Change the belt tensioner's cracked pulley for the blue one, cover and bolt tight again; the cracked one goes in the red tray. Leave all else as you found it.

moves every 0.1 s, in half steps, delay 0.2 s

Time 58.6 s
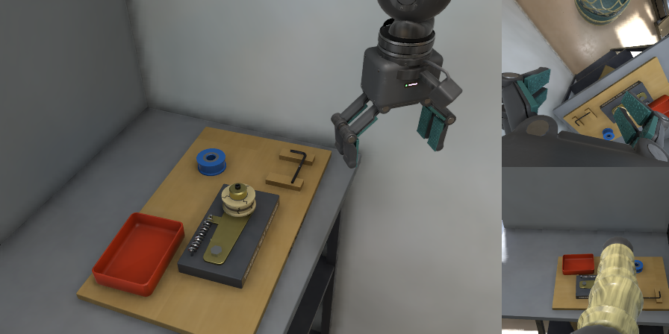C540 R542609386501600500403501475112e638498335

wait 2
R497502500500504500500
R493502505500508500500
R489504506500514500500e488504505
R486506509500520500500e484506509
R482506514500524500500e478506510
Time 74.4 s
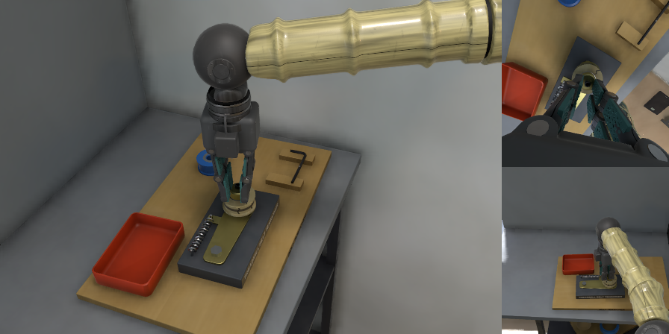C540 R487637403500600500598500478019e606568385

R490500508500608500500e484472485
R493500510500608500500e484474485
R496498510500608500500e486472485
R498500509500610500500e488472484
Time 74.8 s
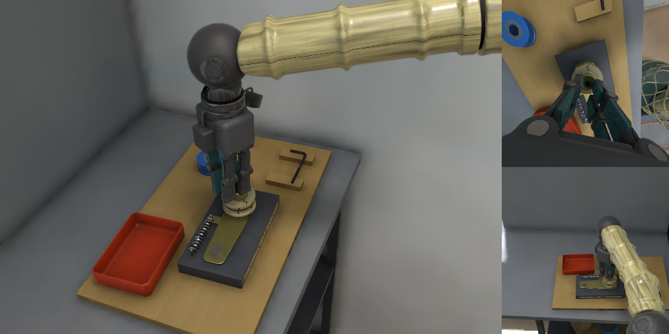C540 R485637404500600500552500415019e602562382

R501498511501610499500e486470482
R502498513500608500500e491470484
R503498511501608501500e492468482
R506500508500608500500e490468481
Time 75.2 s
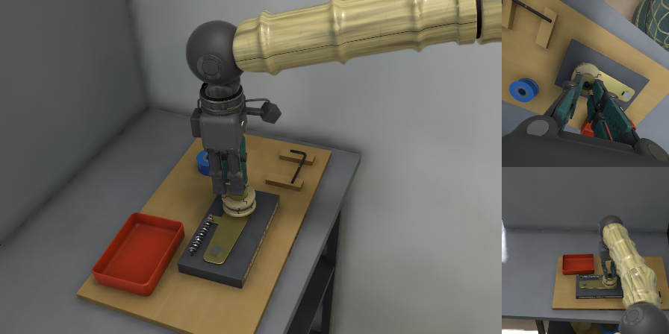C540 R484637407501600500473500404019e599556378

R509498508500608500500e492466479
R510498507500608500500e493464478
R513500504500610500500e490462475
R513500501500612500500e489458471
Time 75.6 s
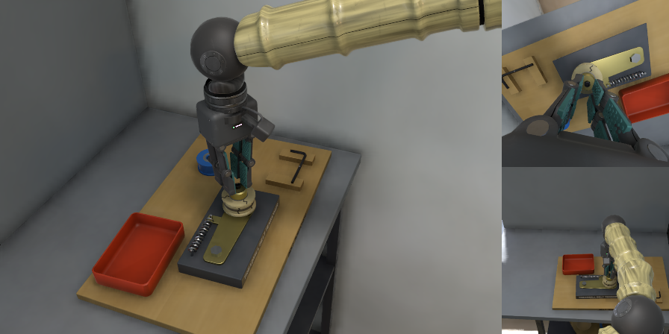C540 R486637409500600500411501454019e597549374

R511498497500612500500e487456470
R512498495500614500500e483456466
R511498494500614500500e479456460
R508500491500614500500e475458456
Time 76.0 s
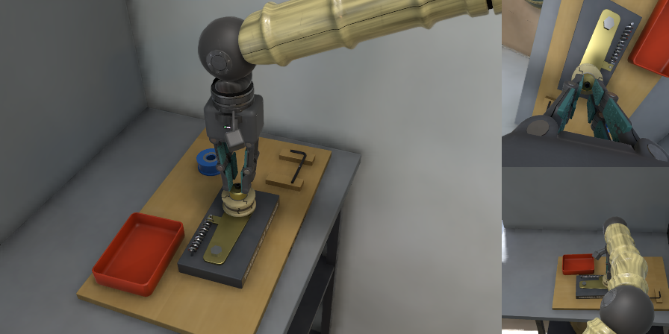C540 R488637409500600500403500525019e595540368

R507498490500614500500e471458455
R506500487500614500500e466460451
R504500487500608500500e463464448
R501500490500592500500e465472455
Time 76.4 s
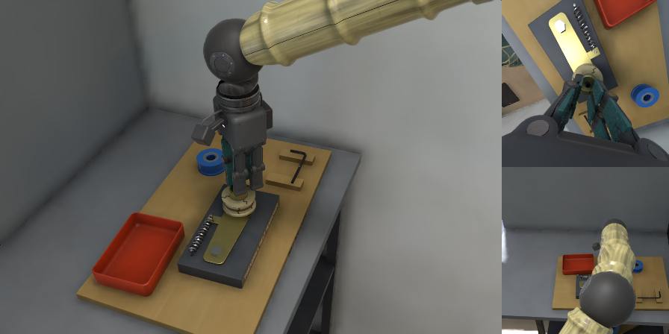C540 R491637407500600500466500594019e590531359

R498498493500568500481e471480466
R500500497500536500500
hold
hold
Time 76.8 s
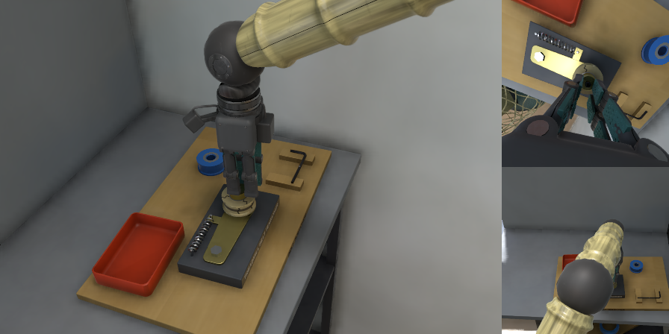C540 R491637405500600500523500597019e583525350

hold
hold
R500500503500470500500
R500500506500438500500e524518533
R499500507500412500500
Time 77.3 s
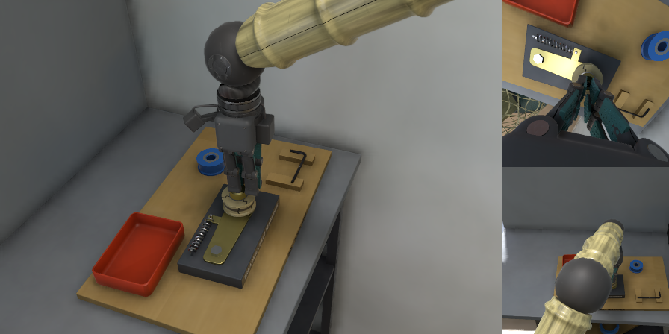C540 R491638405500600500527499596008e582524349

R498500509500394500500e538536553
R495500509500386500500e538544556
R492500509500384500500e534546552
R490500508500384500500e529548548
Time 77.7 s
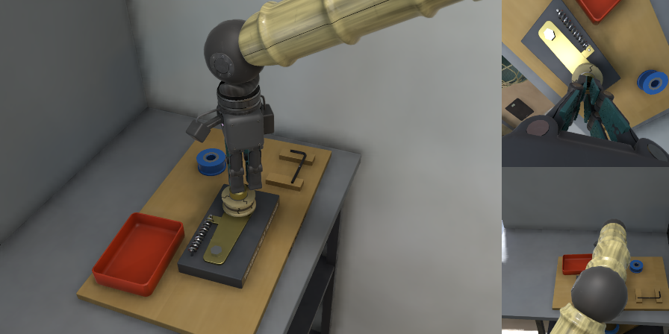C540 R491638407501600501468499595008e588529357

R489500503497386500500e525548544
R487500502497386500500e519546539
R487500499500384500500e516546536
R487500496499386501500e517544532
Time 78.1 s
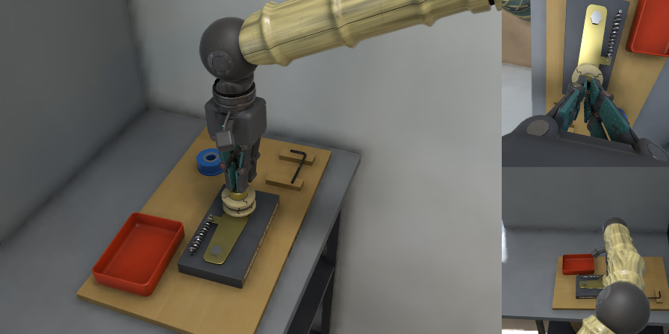C540 R489637409501600501407501537008e594539367

R488500495499390501500e513542528
R491500492499392501500e511540526
R492500490499390501500e513538525
R494500489499390501500e512534522
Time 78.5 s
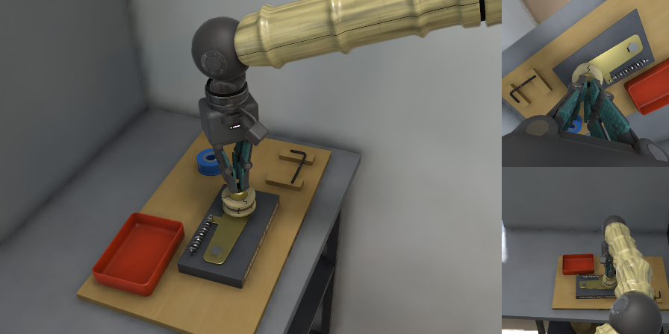C540 R486637409501600501411501455008e597548374

R495500488500390500500e511536521
R498500487499390499500e511536521
R501500487497392500500e512534519
R504500487497392500500e514530518
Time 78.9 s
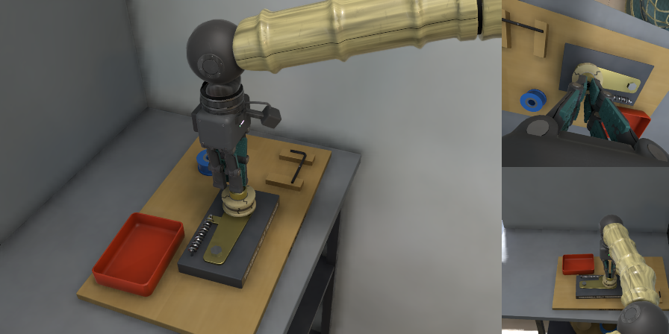C540 R484637407501600501472501404008e599555378

R505500488499390499500e515532516
R507500490499390499500e515530516
R508500491499392499500e514530515
R511500494499394499500e515528513
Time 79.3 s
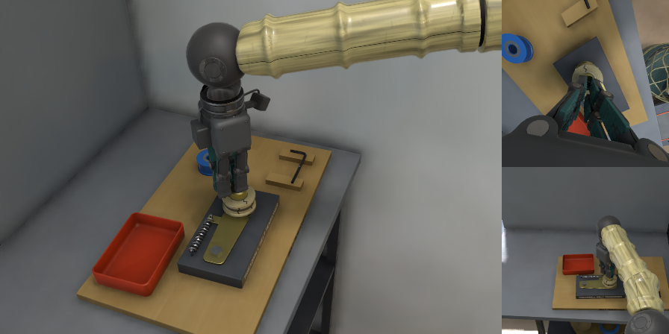C540 R485637404500600501551501414008e602562382

R511500497499394499500e513526512
R511500497500400497500e512524511
R510500498501414499500e510520509
R507500501500434500511e507514507
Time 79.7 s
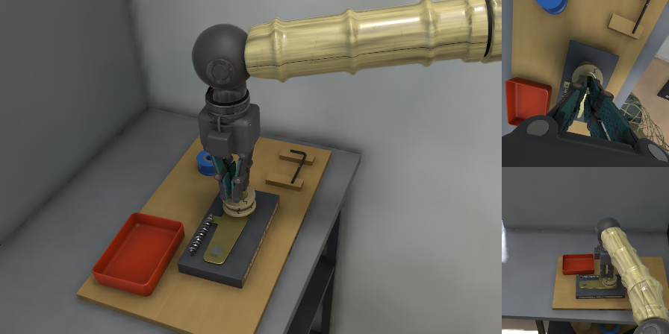C540 R486637403500600501595500468008e606568385

R504500501499464499500
hold
R499502499
hold
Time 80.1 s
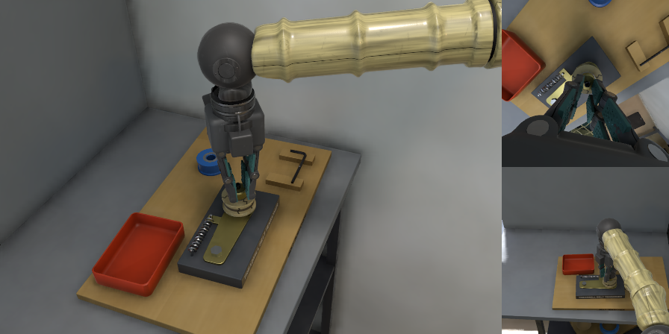C540 R488637403500600500597500526019e608571386

hold
hold
R496498499500528500500
R494498497500560500500e491488495
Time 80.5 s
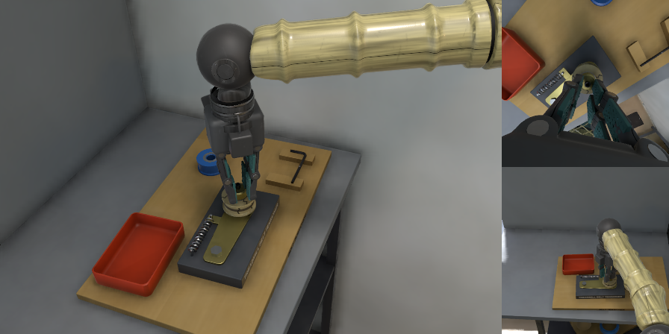C540 R488637403500600500597500526019e607571386

R490498499500584500500
R489500501500598500500e485478489
R489498503500604500500e484478488
R490500505500608500500e485476487
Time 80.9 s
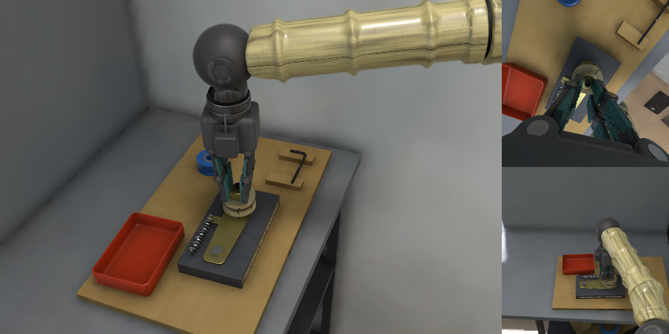C540 R487637403500600500598500478019e606568385

R492500509500610500500e485474487
R493498510500610500500e485474487
R496498510500608500500e486472485
R496500510500608500500e488472484
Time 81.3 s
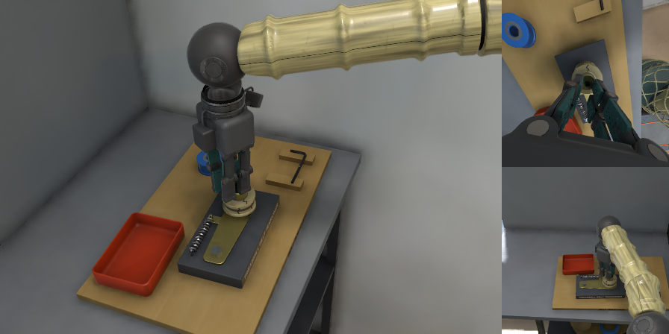C540 R485637404500600500551500414019e602563382

R501498511500610500500e488470484
R503500511500610500500e491470484
R506500511501610499500e492468482
R506500508500608500500e489468482
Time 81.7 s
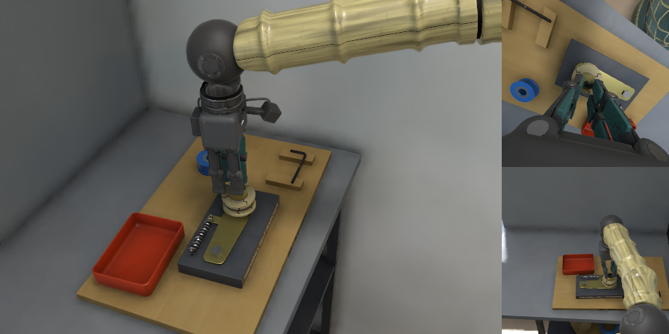C540 R484637406500600500482500402019e600557379

R507498507500608500500e492464479
R510498507500610500500e493464478
R512498505500610500500e492462476
R513500501500608500500e490460472
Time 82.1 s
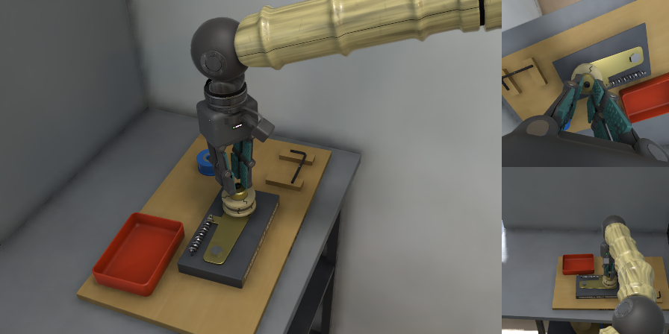C540 R486637408500600500411500455019e598550375

R513498498500610500500e487458470
R511498494500612500500e484458467
R511498494500614500500e480456463
R508500491500614500500e474456457
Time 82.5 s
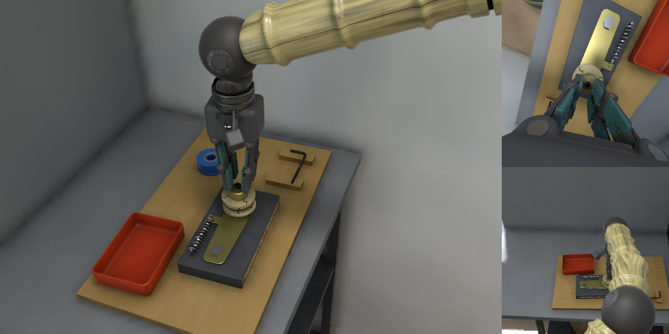C540 R489637409500600500403500526019e595541369

R507500490500614500500e472456453
R505500488500614500500e466460451
R504500487500610500500e463462448
R499500489500594500500e464470454
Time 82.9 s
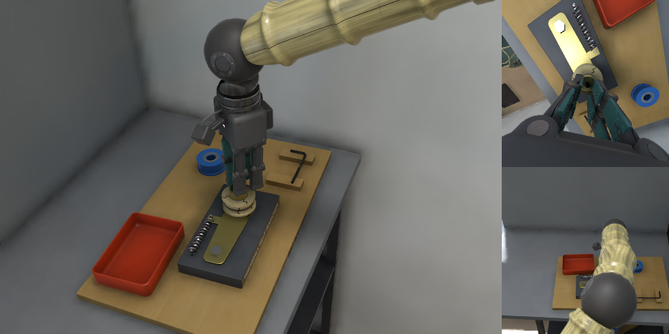C540 R491638407500600500466500594019e590531360

R500498492500572500481e471478463
R501500496500538500500
R501500499500512500500
hold
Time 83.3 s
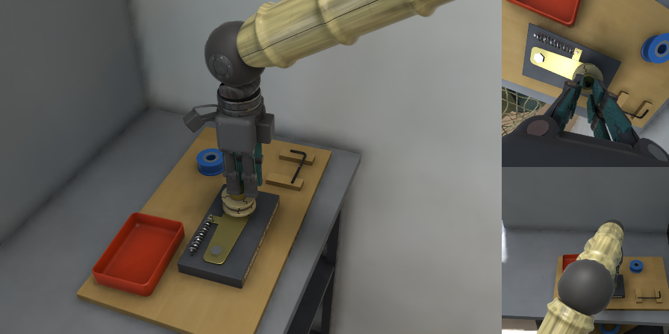C540 R491637405500600500525500597018e583525350

hold
hold
R500500503500470500500
R500500506500438500500e526520534
R500500508500412500500
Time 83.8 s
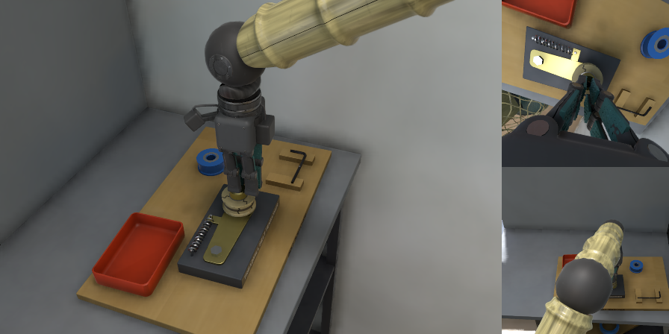C540 R491638405500600501530499595008e583524349

R499500510500394500500e538538553
R495500509501386499500e536544556
R492500509500384500500e531546552
R490500508500384500500e525546547
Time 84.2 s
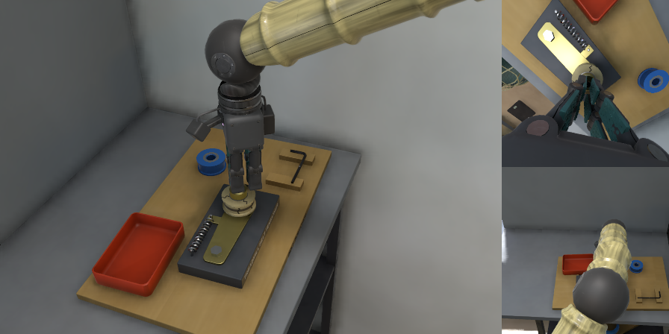C540 R491637407500600501470500595008e589530358

R489500503500384500500e522546541
R487500502500388500500e518546537
R487500499500390500500e513546533
R487500496499390499500e511544529
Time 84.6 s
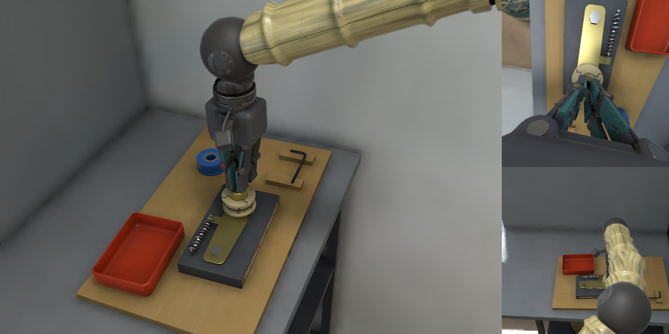C540 R489637409501600501408500539008e595539368

R488500495499390499500e507540525
R491500492499390499500e511538523
R491500489499390501500e511538523
R494500489497390500500e508536521
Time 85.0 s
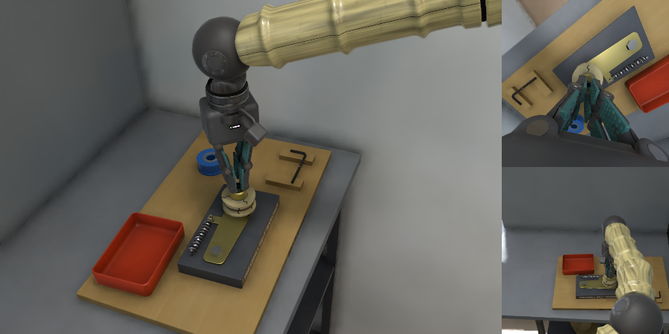C540 R486637409501600501409501459008e597548374

R495500488499392499500e510534519
R498500487500392500500e512534519
R499500486499390499500e512532516
R504500487499390499500e512530516
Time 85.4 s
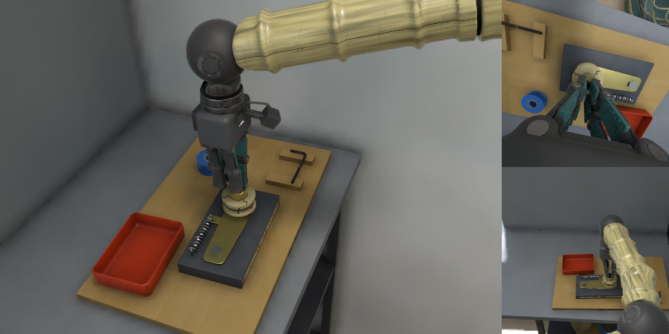C540 R484637407501600501468501405008e599556378

R505500488500390500500e515528516
R508500488499392499500e516528515
R509500490499392499500e514528515
R510500492499392499500e515526513
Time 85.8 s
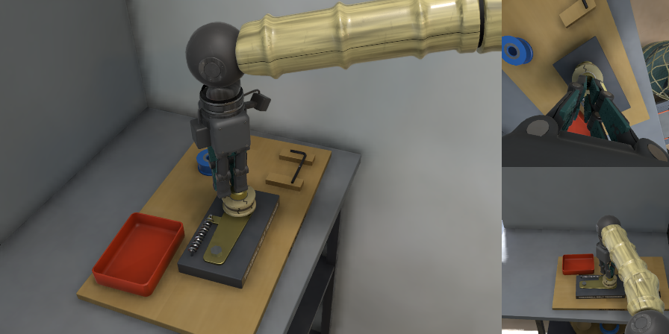C540 R485637404500600501548501413008e602562382

R511500494499394499500e516526512
R511500497500398500500e513526512
R510500498500410500500e510520509
R508500500499430499511e507516507
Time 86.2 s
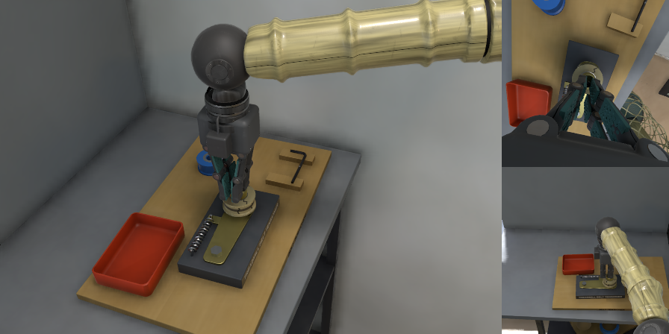C540 R487637402500600501597500474008e606568385

R504500501501462499500
hold
hold
R500500497
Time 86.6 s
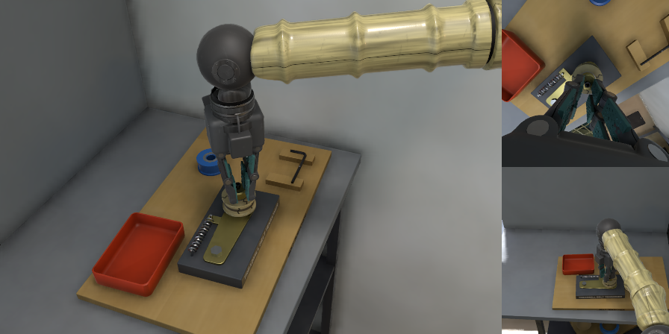C540 R488637403500600501597500525020e608571386

hold
hold
R500500500500504500500
R496500499500528500500
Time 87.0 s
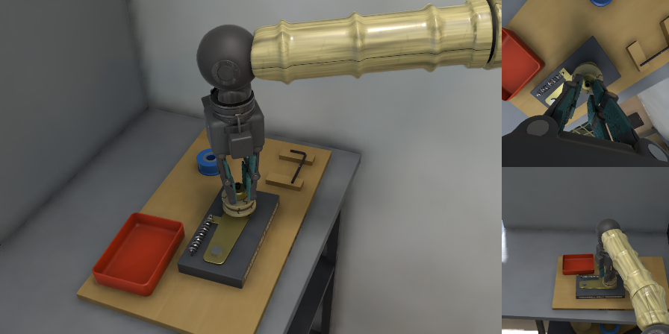C540 R488637402500600501597500525019e608571386

R493498499500558500500e491490495
R490496499500582500500
R490500502499596501500e487480491
R489500503499604501500e485480489
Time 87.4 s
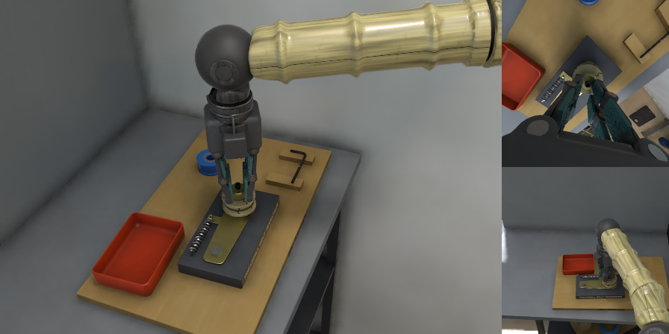C540 R487637402500600501600500504019e607569386

R489500506500608500500e482478487
R490498508500608500500e482474487
R493498510500608500500e485474487
R498498511500608500500e486472485
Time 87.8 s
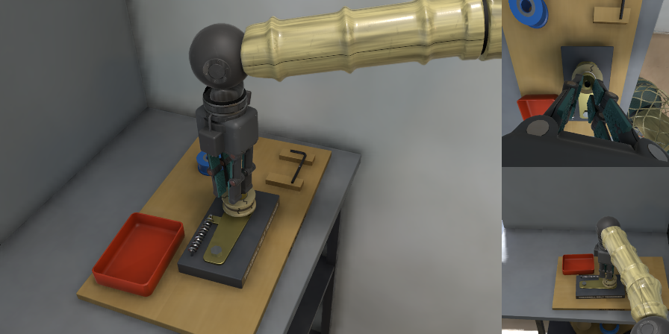C540 R485637403500600501575500434019e603565383

R498500509500608500500e486474485
R499500510500610500500e489472485
R502500513500610500500e491470484
R505500512500608500500e492468482
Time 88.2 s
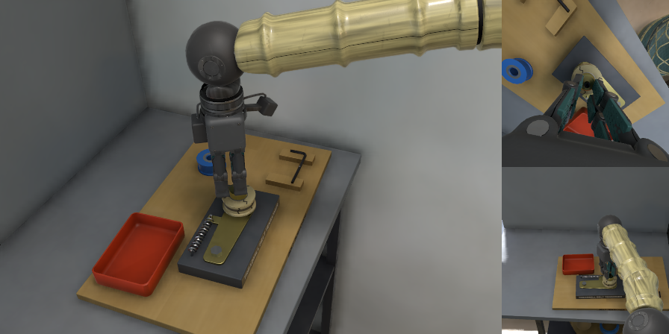C540 R484637405501600500503500400019e600559380

R508498510500608500500e493466481
R507498507500608500500e493466481
R510498504500608500500e495464479
R511498502500608500500e493462478
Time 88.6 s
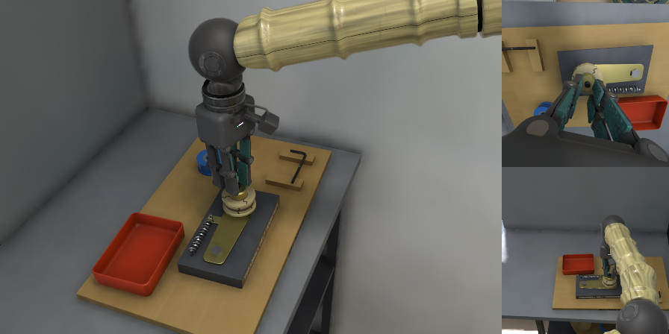C540 R485637408501600500429500430019e598552376

R513500501500608500500e492460474
R511498499500610500500e489458471
R511500497500612500500e486458468
R511498494500612500500e482456463
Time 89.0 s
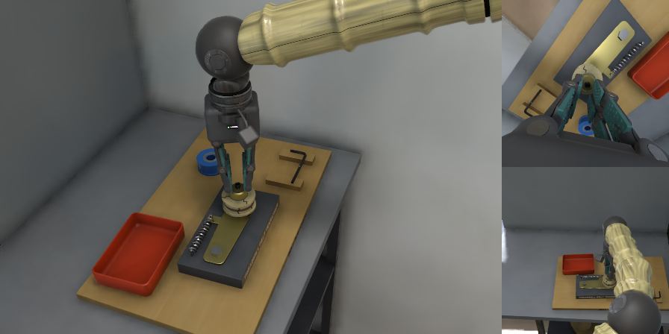C540 R488637409500600500400500503019e597544371

R509500490500614500500e478456459
R507500490500614500500e472458456
R505500488500614500500e468458452
R504500487500610500500e465462449
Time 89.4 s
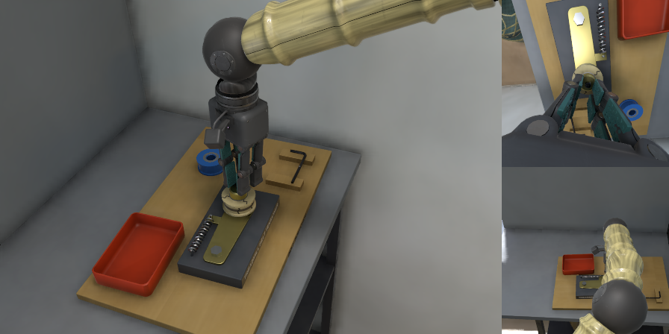C540 R490637408500600500428500570019e593535363

R501498490500594500500e465470455
R500498492500570500481e473478465
R498500496500538500500
R501500499
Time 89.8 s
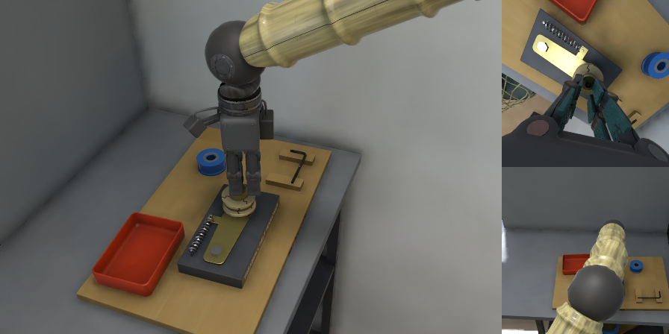C540 R491638405500600500511500599019e586527353

hold
hold
hold
R501500501500470500500
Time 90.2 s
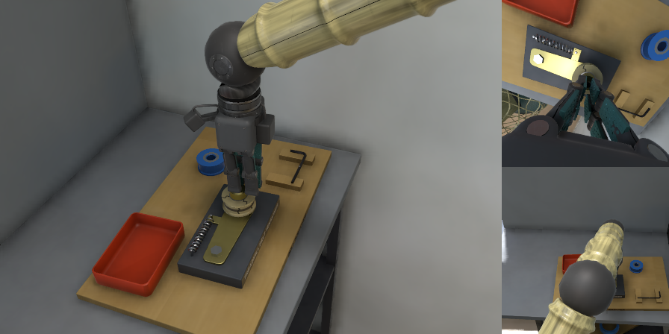C540 R491637405500600501528499596009e584525350

R500500506499438499500e524520533
R499500507499410499500
R498500509500392500500e537538552
R495500509500384500500e538546556
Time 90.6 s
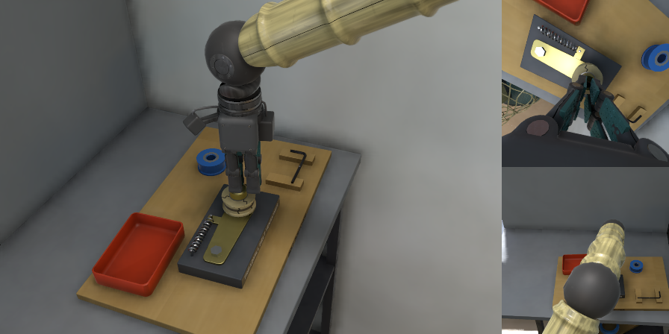C540 R491637406500600500506500600008e586527354

R492500509500382500500e531550552
R490500508500384500500e526548545
R489500503500386500500e521546540
R487500502500388500500e516546536
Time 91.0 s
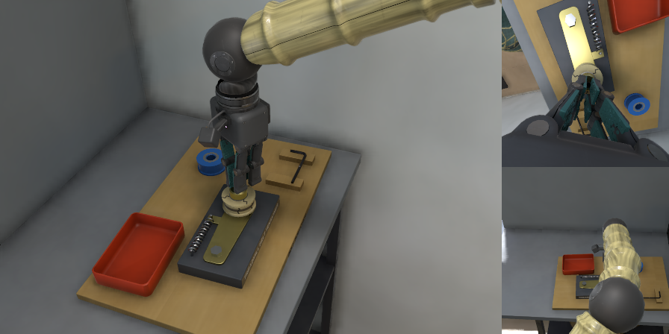C540 R490637408501600501431500572008e593536364

R487500499500388500500e513546533
R487500496500388500500e513544530
R488500495500388500500e510542528
R488500492497388500500e508540524
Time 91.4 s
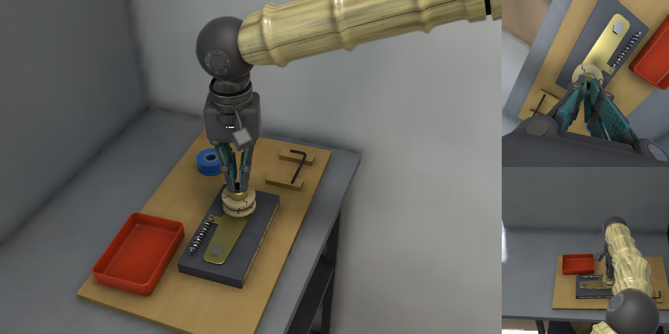C540 R487637409501600501400501497008e597545372

R491500489499388499500e507538522
R492500488500388500500e508536521
R495500488499388501500e510534519
R496498486497388500500e511534518
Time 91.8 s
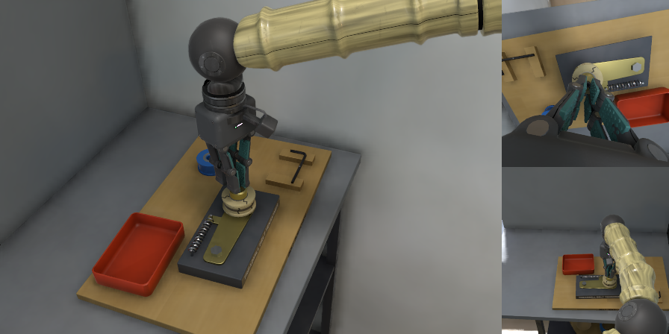C540 R485637408501600501435501424008e598553377

R499498486499388499500e511534518
R502498486499388499500e515530516
R506498487499388499500e515530516
R508498488499390499500e516528515
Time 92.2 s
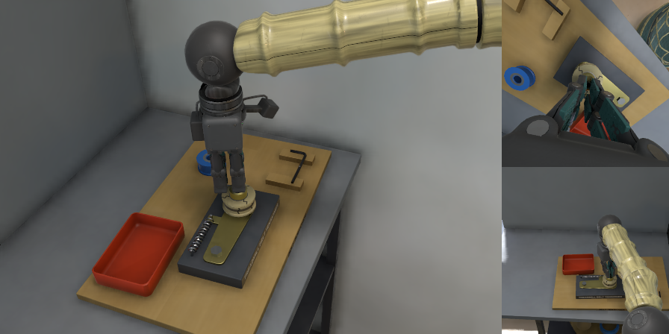C540 R484637405501600501512501401008e601560380

R509498490499392499500e516528515
R510498492499394499500e515526513
R511498494499394499500e515528513
R511498497500394500500e516526512
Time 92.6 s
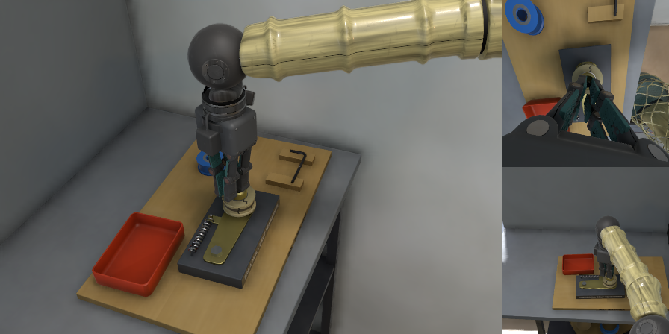C540 R485637403500600501581501441008e604566384

R511500499500406500500e515522511
R508500500500424500500e509518508
R504500501499456499500
R501500499499484499500
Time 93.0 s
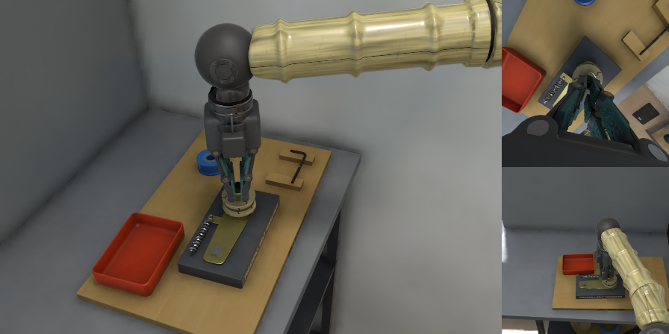C540 R488637402500600501599500514008e607571386

hold
hold
R500502500
R500502500500500500535
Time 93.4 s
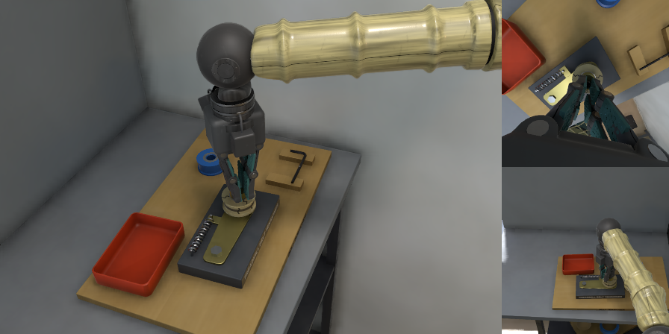C540 R488637402501600500594499533008e608572387

R500502500
hold
hold
hold
